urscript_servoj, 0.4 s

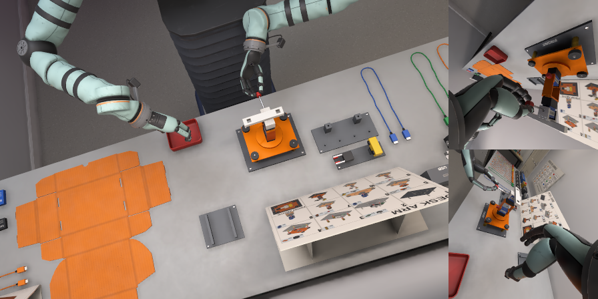R joints 30 59 -34 111 94 -71 4, 426 -208 242, 0 0 -100, 54 84 0, 60, tips 12 3 105, 20 75 105, 5 75 106. L joints 43 37 -97 122 -12 -84 -2, 356 42 191, 100 3 1, -3 78 62, 6, tips 13 -29 105, 20 -48 105, 5 -46 106. Torso joints 388. Base. Camera 854 -46 1124, -36 -5 -93, 26 95 -15
servoj([0.5219, 1.0296, -0.5959, 1.9390, 1.6382, -1.2311, 0.0756]) # right
rq_move(66) # right
set_thumb([0.012, 0.003, 0.105]) # right
set_index([0.020, 0.075, 0.105]) # right
set_middle([0.005, 0.075, 0.106]) # right
servoj([0.7444, 0.6535, -1.6997, 2.1208, -0.2090, -1.4638, -0.0388]) # left
rq_move(236) # left
set_thumb([0.013, -0.029, 0.105]) # left
set_index([0.020, -0.048, 0.105]) # left
set_middle([0.005, -0.046, 0.106]) # left
set_torso([0.388])
set_base([0.000, 0.000, 0.0000])

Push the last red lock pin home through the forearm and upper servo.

rq_move(64) # right
set_middle([0.005, 0.076, 0.106]) # right
servoj([0.7584, 0.6700, -1.7172, 2.1247, -0.2339, -1.4396, -0.0382]) # left
rq_move(255) # left
set_thumb([0.012, -0.036, 0.103]) # left
set_index([0.020, -0.045, 0.104]) # left
set_middle([0.005, -0.042, 0.103]) # left
set_base([0.000, 0.000, -0.0001])
